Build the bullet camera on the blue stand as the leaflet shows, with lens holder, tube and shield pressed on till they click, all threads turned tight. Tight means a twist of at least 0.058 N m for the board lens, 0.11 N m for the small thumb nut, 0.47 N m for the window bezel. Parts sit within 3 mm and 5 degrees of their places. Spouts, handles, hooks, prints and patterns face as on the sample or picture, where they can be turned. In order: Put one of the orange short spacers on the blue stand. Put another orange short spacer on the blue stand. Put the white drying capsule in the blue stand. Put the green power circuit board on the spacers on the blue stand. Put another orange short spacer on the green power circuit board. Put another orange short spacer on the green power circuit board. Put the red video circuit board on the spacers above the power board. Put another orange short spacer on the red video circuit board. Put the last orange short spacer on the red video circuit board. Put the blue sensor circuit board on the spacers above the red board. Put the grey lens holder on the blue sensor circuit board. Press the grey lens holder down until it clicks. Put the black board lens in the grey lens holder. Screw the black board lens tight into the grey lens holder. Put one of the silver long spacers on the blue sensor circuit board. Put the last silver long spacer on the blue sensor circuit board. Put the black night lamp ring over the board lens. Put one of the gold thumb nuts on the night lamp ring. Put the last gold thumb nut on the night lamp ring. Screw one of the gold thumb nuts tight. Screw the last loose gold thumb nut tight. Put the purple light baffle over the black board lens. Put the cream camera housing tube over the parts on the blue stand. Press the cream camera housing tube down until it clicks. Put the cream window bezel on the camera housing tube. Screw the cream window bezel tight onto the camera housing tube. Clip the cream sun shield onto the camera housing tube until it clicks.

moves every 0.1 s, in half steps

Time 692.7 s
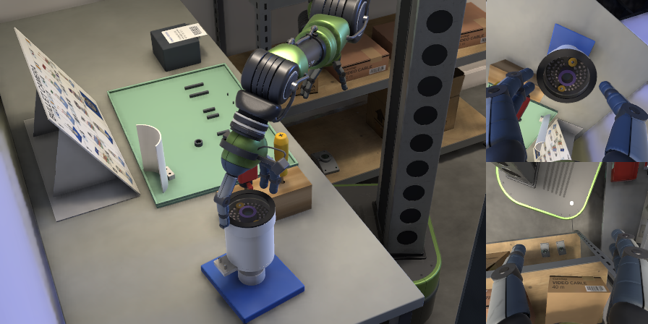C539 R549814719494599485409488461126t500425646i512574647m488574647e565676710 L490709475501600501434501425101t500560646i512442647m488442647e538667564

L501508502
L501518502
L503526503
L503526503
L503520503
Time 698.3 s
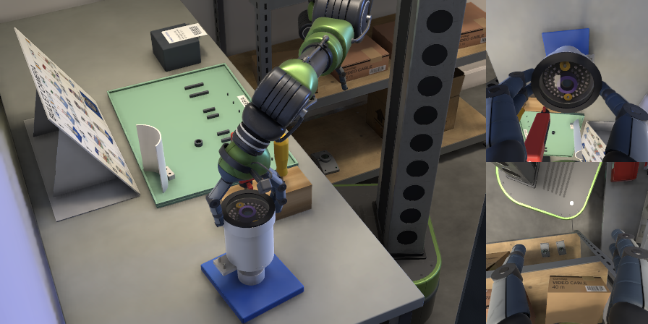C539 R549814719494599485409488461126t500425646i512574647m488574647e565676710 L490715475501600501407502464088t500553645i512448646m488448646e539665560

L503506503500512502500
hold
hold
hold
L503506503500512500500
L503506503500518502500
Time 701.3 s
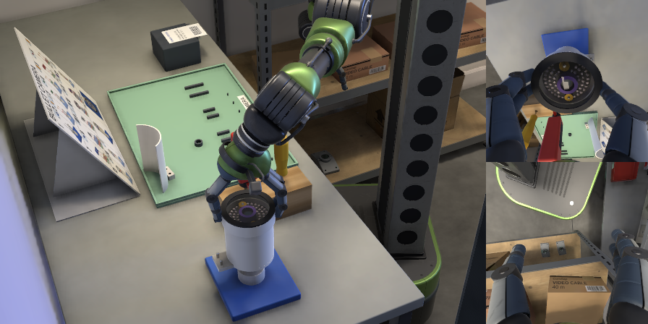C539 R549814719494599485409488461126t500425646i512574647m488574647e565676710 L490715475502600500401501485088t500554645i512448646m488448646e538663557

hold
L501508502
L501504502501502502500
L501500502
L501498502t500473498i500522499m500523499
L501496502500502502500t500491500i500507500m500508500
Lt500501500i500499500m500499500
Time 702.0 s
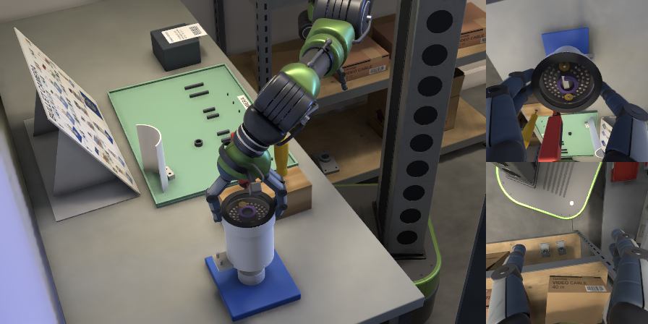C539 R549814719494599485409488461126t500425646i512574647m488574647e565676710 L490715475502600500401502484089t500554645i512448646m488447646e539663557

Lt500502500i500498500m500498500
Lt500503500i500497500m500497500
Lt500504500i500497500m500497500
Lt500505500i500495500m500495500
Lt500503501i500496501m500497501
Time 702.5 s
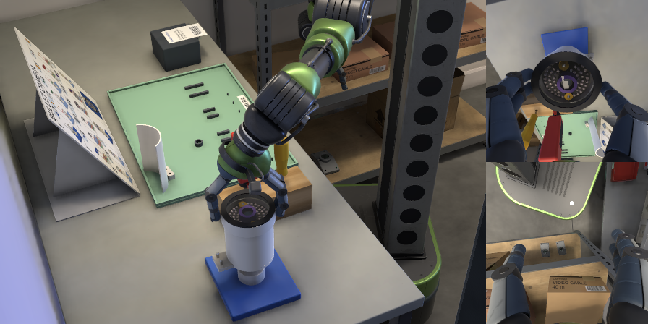C539 R549814719494599485409488461126t500425646i512574647m488574647e565676710 L490715475501600500401501485099t500559645i512443646m488443646e539663558

Li500498501
hold
Li500501500
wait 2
L501476502
L499454504
L488440516500510500500
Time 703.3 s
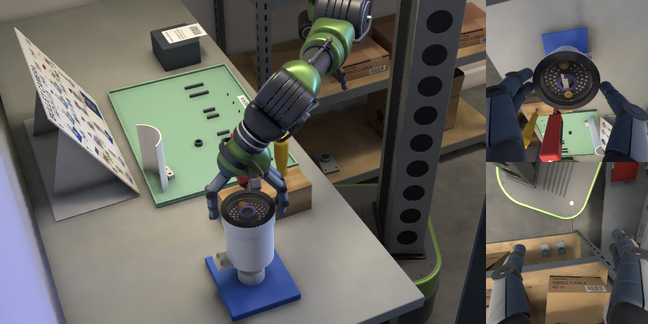C539 R549814719494599485409488461126t500425646i512574647m488574647e565676710 L490712475501600500401501485102t500560646i512441647m488441647e539663557

L476440531500520500500t500497500i500504500m500503500
L454446555500534498500t500489500i500512500m500511500
L436450573500542498500t500489500m500511500
L422454587500548498500t500489500i500512500m500511500
L417458593500548498500t500489500i500512500m500511500
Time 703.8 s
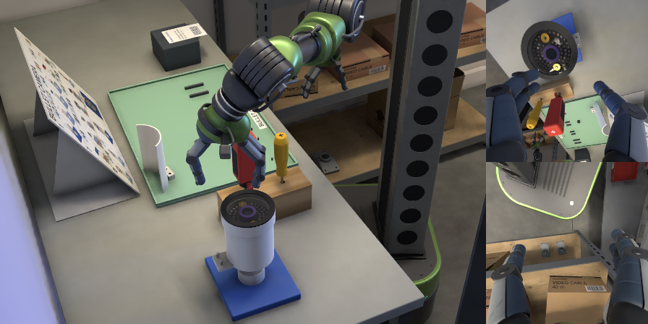C539 R549814719494599485409488461126t500425646i512574647m488574647e565676710 L480702485502600499400502507080t500550646i512453647m488452647e535664560

L416464597500550498500t500489500i500512500m500511500
L415470601500550498500t500489500i500512500m500512500
L416478604500550498500t500488500i500512500m500512500
L418482604500550498500t500488500i500512500m500512500
L422488607499550498500t500488500i500512500m500512500
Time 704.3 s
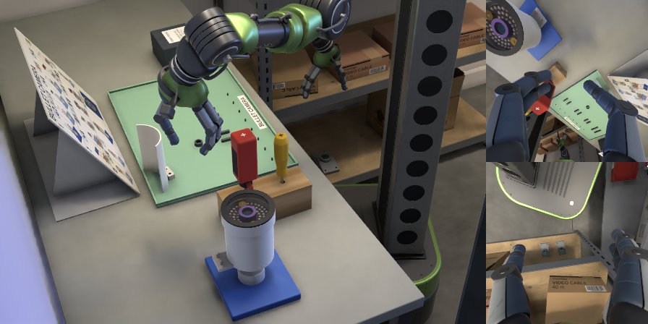C539 R549814719494599485409489461126t500425646i512574647m488574647e565676710 L463696505503600498409504541046t500533646i512470647m488468647e527664565

L423492609499550498500t500487500i500512500m500513500
L427496612499550498500t500496499i500503499m500503499
L428502613500550498500t500486495i500511497m500511497
L432506616500548498500t500497500i500501500m500502500
L435510618499548498500t500488497i500509498m500510498
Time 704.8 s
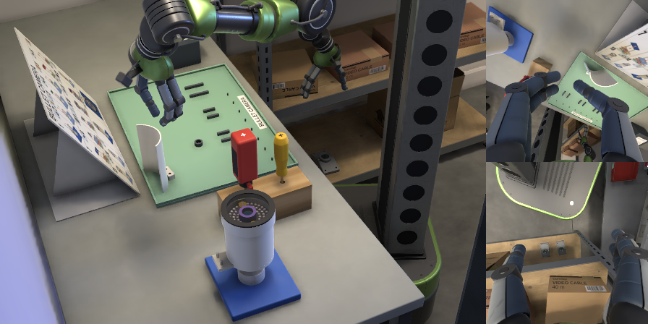C539 R549814719494599485409488461126t500425646i512574647m488574647e565676710 L447696527504600496429506570017t500517643i512483645m488482645e520664571

L439512621499550498500t500502502i500499501m500500501
L443516622498550500500t500495499i500505499m500505499
L449518624498550500500t500505502i500497501m500498501
L452520626498550500500i500498501
L454522627498550500500
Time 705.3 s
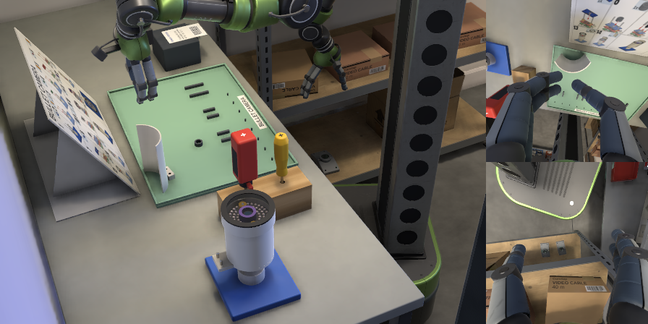C539 R549814719494599485409488461126t500425646i512574647m488574647e565676710 L435700551504600492457508590016t500517645i512484646m488484646e515664580

L458522628500550500500
L462524627500548500500
L466524628500548500500
L468524626498548500500
L473522625498550500500
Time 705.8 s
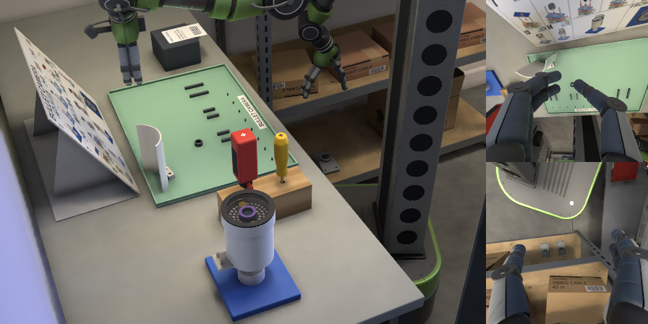C539 R549814719494599485409488461126t500425646i512574647m488574647e565676710 L427705577501600490490510599019t500519645i512483646m488483646e510663589

L477522618500550500500
L480522610500548500500
L485518591500546502500
L492516570500542502500
L496510542
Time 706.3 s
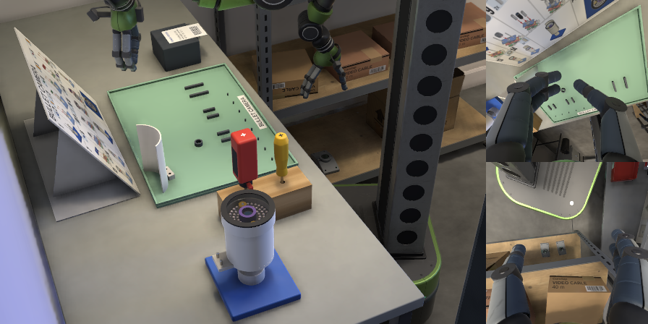C539 R549814719494599485409488461126t500425646i512574647m488574647e565676710 L422709597498599489523511597019t500519645i512483646m488483646e505661596

L499504520500516500500
hold
hold
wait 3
L502500499
hold
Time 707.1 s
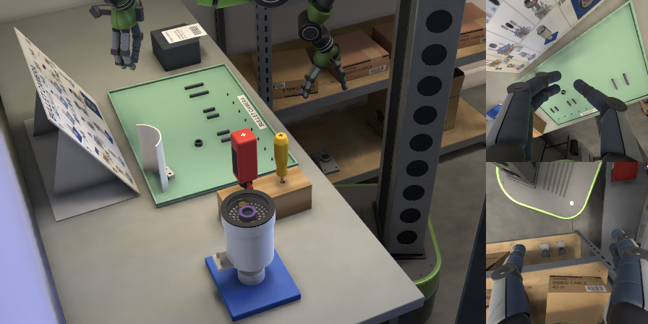C539 R549814719494599485409488461126t500425646i512574647m488574647e565676710 L422710600497599490530511595019t500519645i512483646m488483646e504661597

hold
hold
B500501500
B496506500
B489516500
L505498495 B481528500
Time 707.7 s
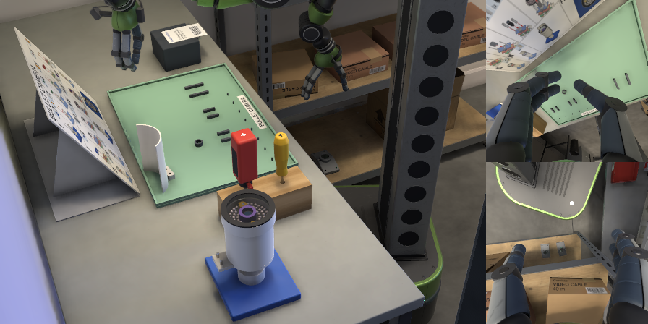C539 R550814717494599484409489461126t500425646i512574647m488574647e567676707 L423710598497599489530511595019t500519645i512483646m488483646e506661594

B475538501
B470546501
B467551501
B465552501
B466550501
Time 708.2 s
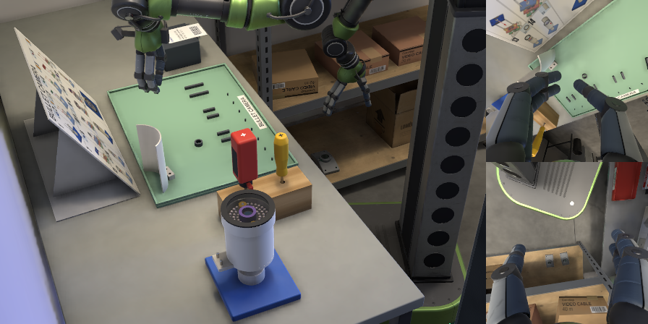C539 R567814691494599485409488460126t500425646i512574647m488574647e583676683 L440710571497599490529511595019t500519645i512483646m488483646e522661570

L499498506500500500500 B470546500
B475539500
B480530500
B487519501
B495508500
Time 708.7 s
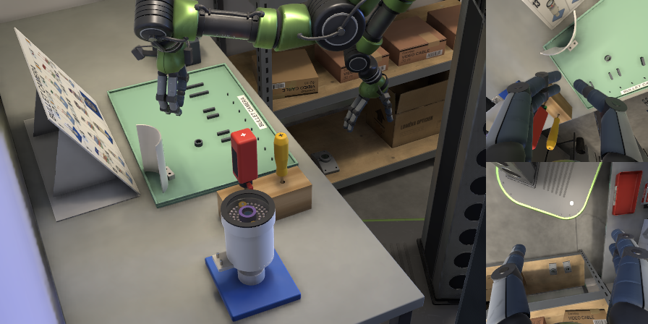C539 R578814673494599485409488460126t500425646i512574647m488574647e595676664 L452710553497599490529510595019t500519645i512483646m488483646e534661550

L498500508
hold
hold
hold
hold
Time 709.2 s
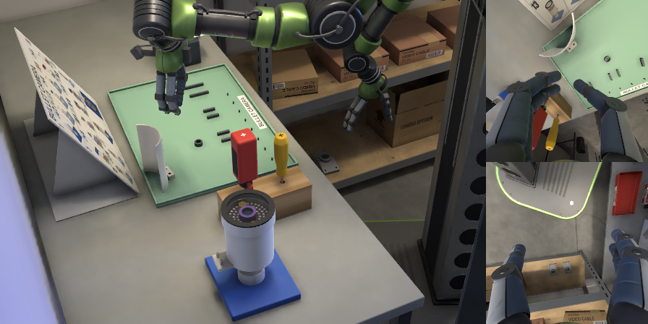C539 R578814673494599484409489460126t500425646i512574647m488574647e595676664 L452710553497599490529511595019t500519645i512483646m488483646e534661550

hold
hold
hold
hold
hold
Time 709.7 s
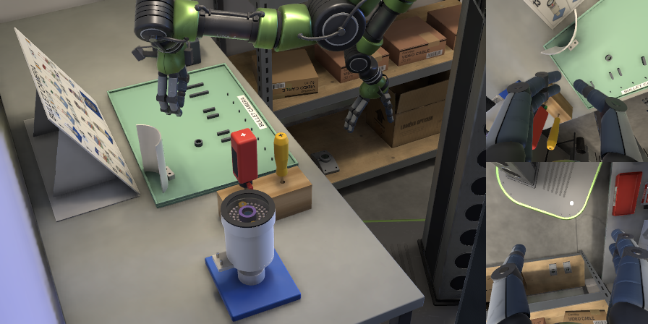C539 R579814672494599485409488460126t500425646i512574647m488574647e595676663 L452710552497599490529510595019t500519645i512483646m488483646e535661550

hold
hold
hold
L483496502500508500500
L464494506500516500500
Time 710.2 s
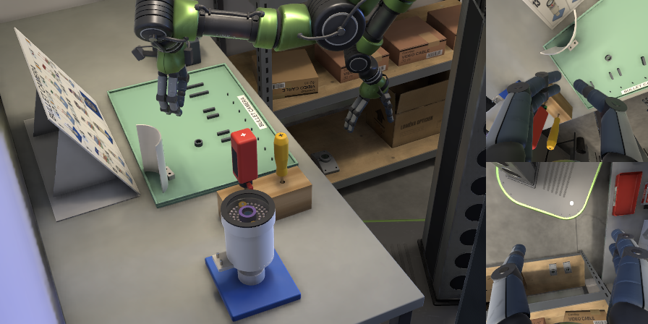C539 R579814672494599485409488460126t500425646i512574647m488574647e595676663 L452710552497599490530510595019t500519645i512483646m488483646e534660550

L449502507498526501500
L447514506498536501500
L458524503498542501500
L471526499498546501500
L484526498500546502500
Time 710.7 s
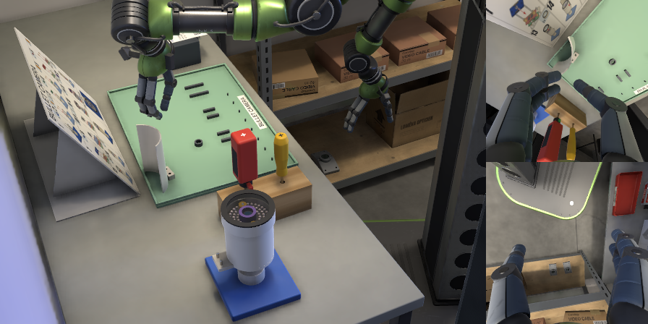C539 R578814672494599485409488460126t500425646i512574647m488574647e595676663 L442713553494599490552512585019t500519645i512483646m488483646e523652551

L492524498500546502500
L497522497500546502500
L499520498500546502500
L499520498500544502500
L500518498500540500500
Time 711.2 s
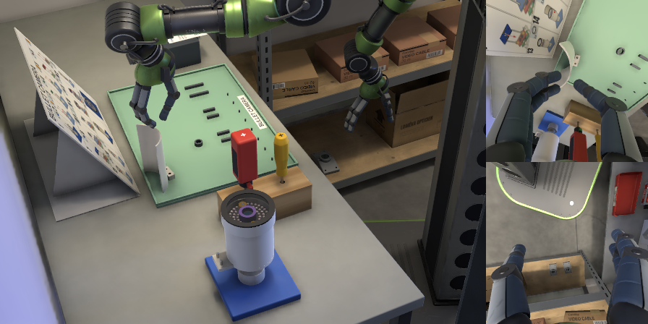C539 R579814672494599485409488460126t500425646i512574647m488574647e595676663 L441718553490599492576513564019t500519645i512483646m488483646e518647551

L502512499498528500500
hold
L504500501
hold
hold
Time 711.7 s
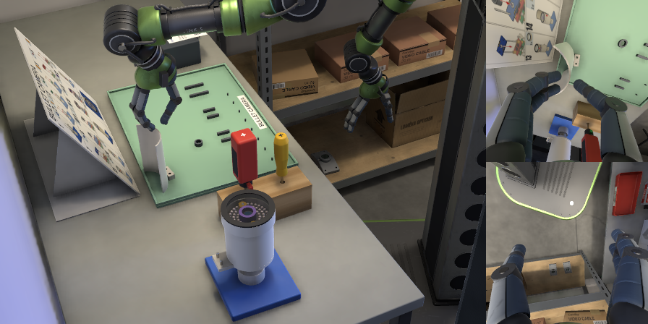C539 R579814672494599485409488460126t500425646i512574647m488574647e595676663 L441720553489599493583513554019t500519645i512483646m488483646e517646552

hold
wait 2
L502512500500502500500
L504526501
L504532501
L504530501
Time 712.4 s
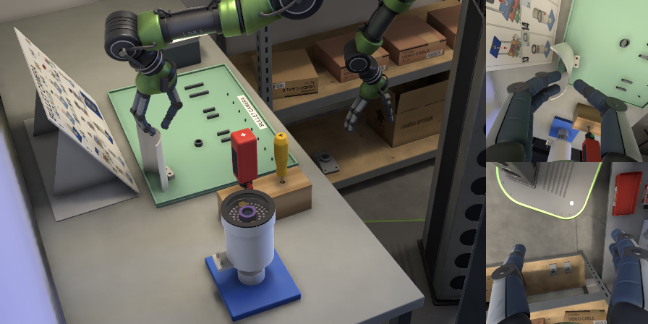C539 R579814672494599485409488460126t500425646i512574647m488574647e595676663 L441723553489599493584513553019t500519645i512483646m488483646e516644552

L504524501
L504522501
hold
L502506499
hold
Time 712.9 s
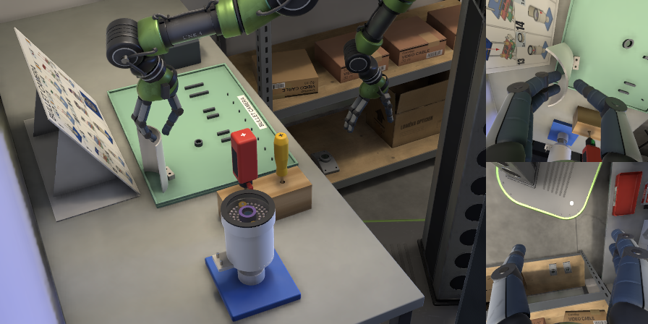C539 R579814672494599485409488460126t500425646i512574647m488574647e595676663 L441727553489599493584513553019t500519645i512483646m488483646e514642552

hold
hold
L504498501t500496500i500504500m500503500
Lt500495500m500504500
Lt500495500i500505500
Lt500495500i500505500m500504500
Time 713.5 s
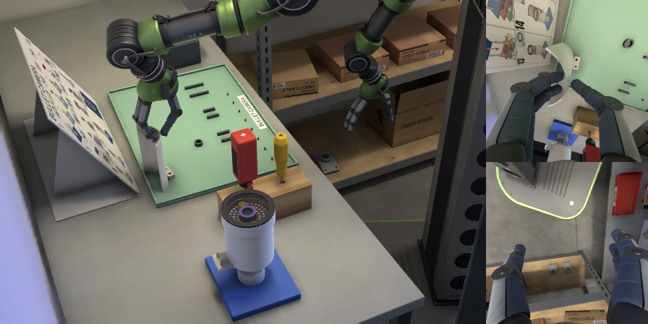C539 R579814672494599485409488460126t500425646i512574647m488574647e595676663 L441727553489599493584513553010t500514645i512487646m488486646e514642552

Lt500495500i500505500m500504500
Lt500495500i500505500m500504500
Lt500495500i500505500m500504500
Lt500499500i500502500m500504500
Lt500500499i500500499m500502500
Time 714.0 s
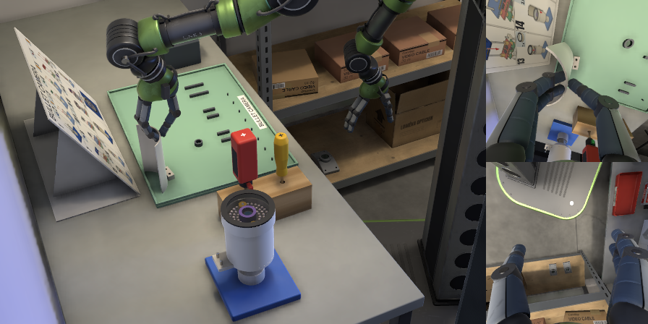C539 R579814672494599485409488460126t500425646i512574647m488574647e595676663 L441727553489599493584513553002t500510646i512491647m488490647e514642552

Lt500487493i500510495m500509496
Lt500475485i500519490m500517491
Lt500468479i500526486m500524486
hold
Lt500471481i500526486
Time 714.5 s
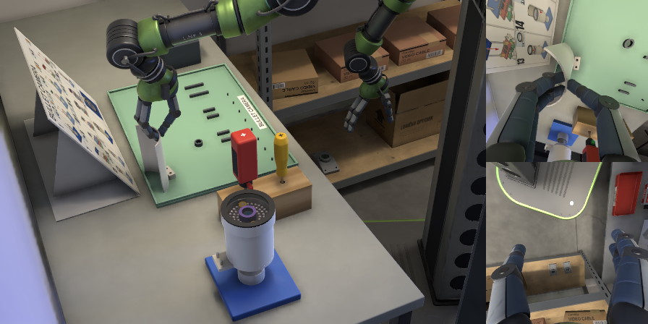C539 R579814672494599485409488460126t500425646i512574647m488574647e595676663 L441727553489599493584513553000t500507644i512492646m488492646e514642552

hold
hold
L502484500
L502472500
L502472500
hold
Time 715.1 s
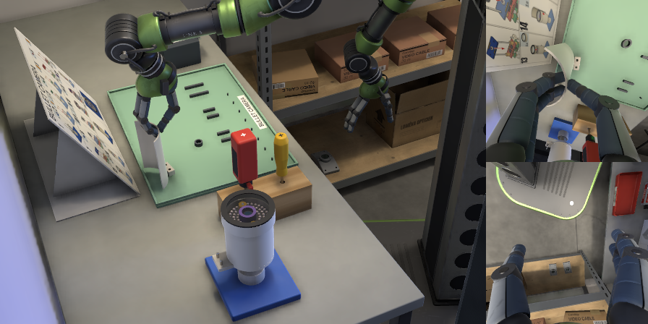C539 R579814672494599485409488460126t500425646i512574647m488574647e595676663 L440724553489599493584513553000t500507644i512492646m488492646e515644552

hold
hold
hold
L517490498504482509500
L530480495508462516500
L545462484507440522500
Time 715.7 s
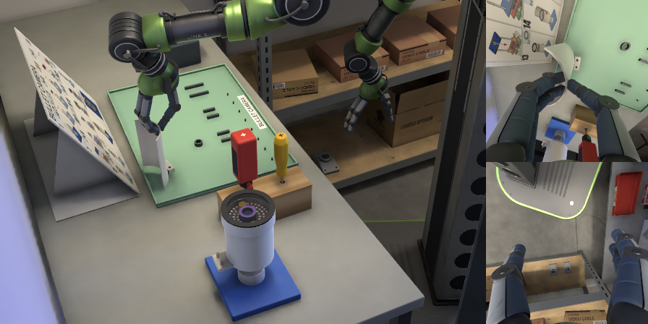C539 R578814672494599485409489460126t500425646i512574647m488574647e595676663 L442723552487599493579515560000t500507644i512492646m488492646e521650551

L550440471505428522500
L548426452499418514500
L540420435491414504500
L529424420485412492500
L519432410481412483500
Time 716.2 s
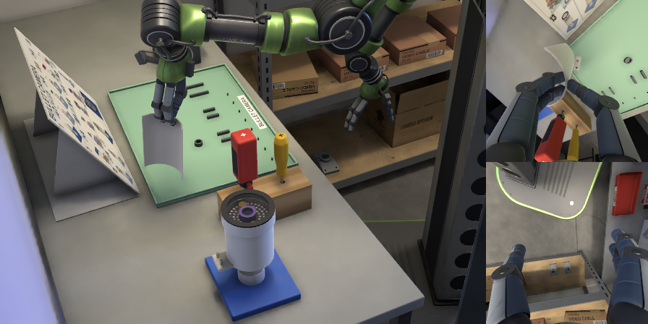C539 R579814672494599485409488460126t500425646i512574647m488574647e595676663 L450710542485597482534522591000t500507644i512492646m488492646e537662548

L507440401480410481500
L495444398479410483500t500472482i500526485m500524486
L490450395478412487500
L485452396479412491500
L488456394481412493500
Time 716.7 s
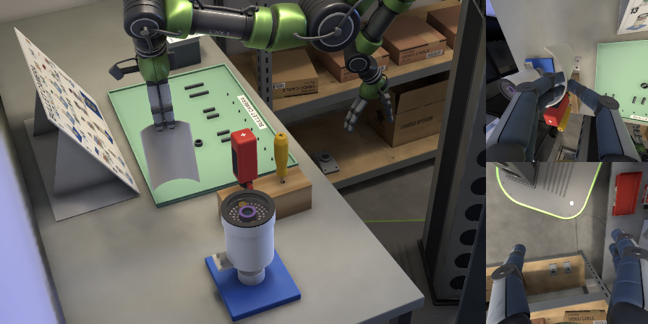C539 R579814672494599485409488460126t500425646i512574647m488574647e595676663 L450699521512594468479534591000t500507644i512492646m488492646e530656542

L490460395480412497500
L496468394482414500500
L502474394485414503500
L512482394488416507500
L523490392489414510500
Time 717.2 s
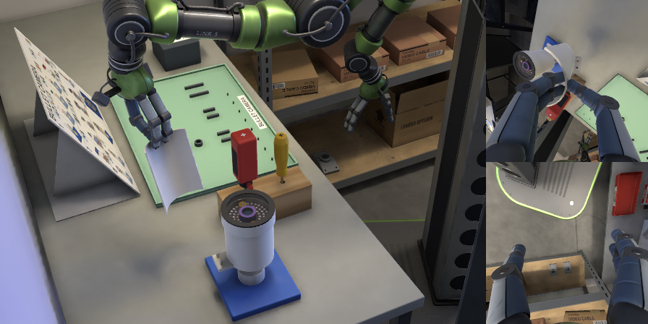C539 R579814672494599485409488460126t500425646i512574647m488574647e595676663 L449693499532590472431543558000t500507644i512492646m488492646e524649533

L535502395492416515500
L545512397494416517500
L558522403497416522500
L568528409500416527500
L585534419503418531500
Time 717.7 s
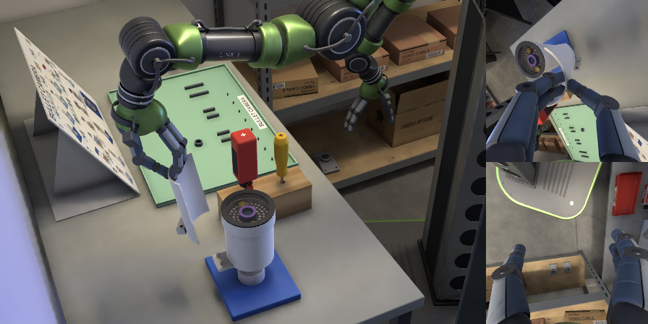C539 R579814672494599485409488460126t500425646i512574647m488574647e595676663 L458696479533594489406534507000t500507644i512492646m488492646e531652525

L594536432506422534500
L589532451507434532500
L577522471506450528500
L550512487502468519500
L528504496t500472483
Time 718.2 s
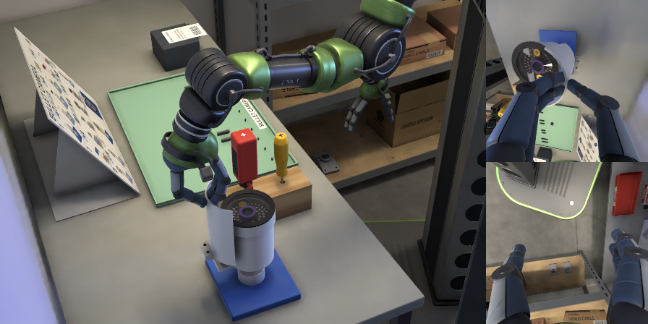C539 R579814672494599485409488460126t500425646i512574647m488574647e595676663 L474703469514599504407514466000t500507644i512492646m488492646e548663525

hold
hold
hold
hold
hold
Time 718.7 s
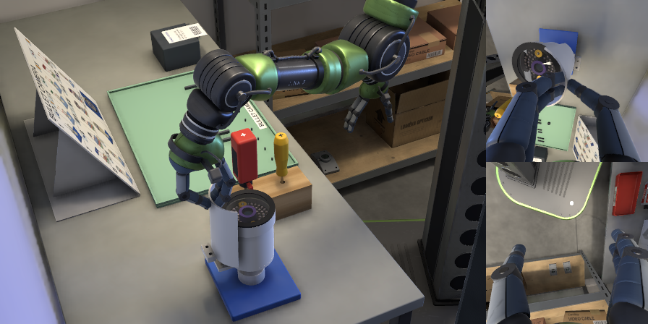C539 R579814672494599485409489460126t500425646i512574647m488574647e595676663 L474703469512599504408513464000t500507644i512492646m488492646e550664526

hold
hold
hold
L501498504
hold
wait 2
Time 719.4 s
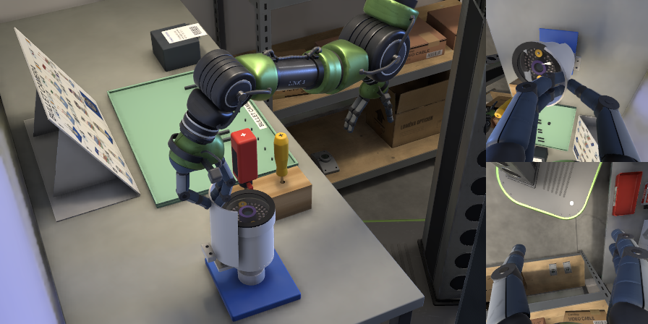C539 R579814672494599485409488460126t500425646i512574647m488574647e595676663 L474703469512599504408513464000t500507644i512492646m488492646e550664526

hold
hold
Lt500473484i500527484m500525485
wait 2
L509498504500502498500
L515502508501502496500
L519504508501502494500
L519506508501502494500
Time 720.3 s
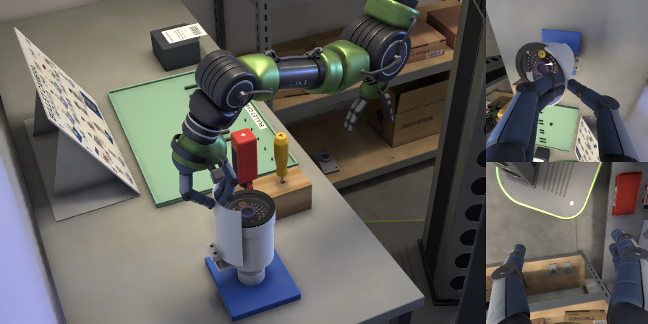C539 R579814672494599485409488460126t500425646i512574647m488574647e595676663 L476704470514599505408515465000t500507644i512493646m488492645e550664526

L515502506
hold
L505498503
hold
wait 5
L504502501
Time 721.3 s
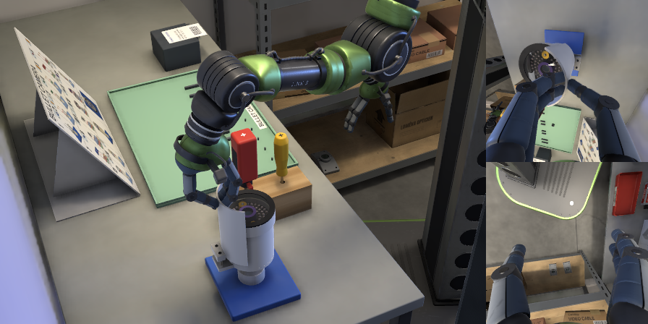C539 R579814672494599485409488460126t500425646i512574647m488574647e595676663 L478704470516599505408517465000t500507644i512493646m488492645e551665527

L504508501
L504514501
L504514501
L502510500
hold
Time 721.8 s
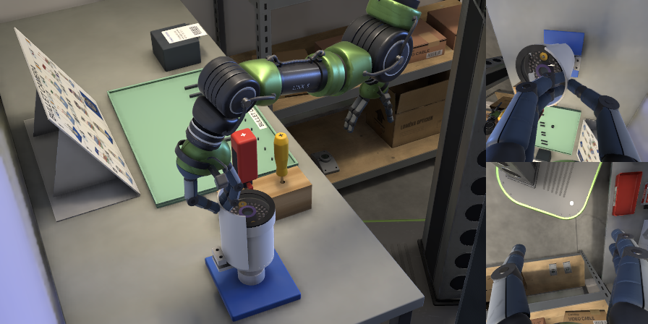C539 R579814672494599485409488460126t500425646i512574647m488574647e595676663 L478707470516599505408517465000t500507644i512493646m488492645e551665527

L501500502
hold
hold
L503504503
L503510503
L501516502
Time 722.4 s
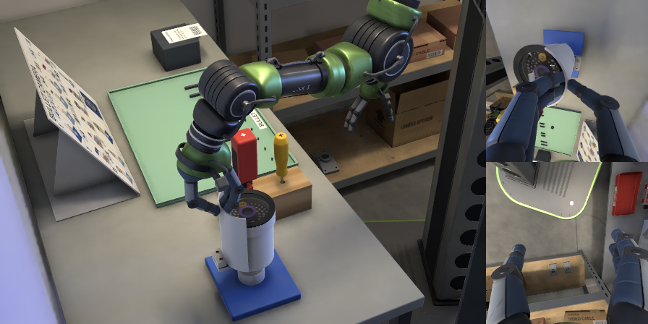C539 R579814672494599485409488460126t500425646i512574647m488574647e595676663 L478709470516599505408516465000t500507644i512493646m488492645e552665527

L501516502
L502522500
L504526501t500474485
L504526501
Lt500471481i500525487m500523488
